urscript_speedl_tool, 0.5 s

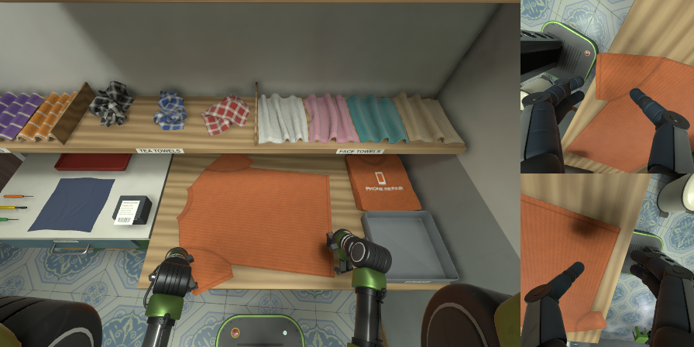R 256 834 246, 0 100 0, 28 0 -96, 65, tips 0 -42 145, 12 40 146, -12 40 146. L -238 833 189, 0 100 0, -40 0 92, 65, tips 0 42 145, 12 -41 147, -12 -41 147. Base. Head 0 54. Camera 1006, 0 81 58, 100 0 0

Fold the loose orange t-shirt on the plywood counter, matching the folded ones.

speedl(in_tool([0.001, 0.000, 0.089, 0.00, 0.00, 0.00]), a=5) # right
rq_move(121) # right
set_thumb([0.000, 0.000, 0.000]) # right
set_index([0.000, 0.000, 0.000]) # right
set_middle([0.000, 0.000, 0.000]) # right
speedl(in_tool([0.000, -0.001, 0.089, 0.00, 0.00, 0.00]), a=5) # left
rq_move(122) # left
set_thumb([0.000, 0.000, 0.000]) # left
set_index([0.000, 0.000, 0.000]) # left
set_middle([0.000, 0.000, 0.000]) # left
set_base([0.000, 0.000, 0.000])
set_head([0.00, 0.00])
